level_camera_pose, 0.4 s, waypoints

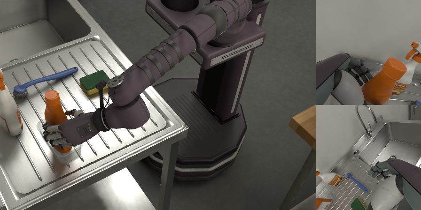R -156 765 1255, -7 52 -85, -84 42 33, 114, tips 15 -24 137, 21 109 141, 4 109 141, -13 110 136, -28 111 118. L -235 935 769, -60 56 57, 69 -1 73, 54, tips 15 -3 140, 21 -72 141, 4 -72 141, -13 -71 136, -27 -67 121. Camera 1077, 4 74 67, 100 -5 0
R461691564493552415416542533114t500500500i500500500m500500500r500500500l500500500 L441734442440556557569499573054t500500500i500500500m500500500r500500500l500500500

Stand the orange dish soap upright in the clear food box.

L453724431442559556569499573100t500519500i500472500m500473499r501471499l500465500
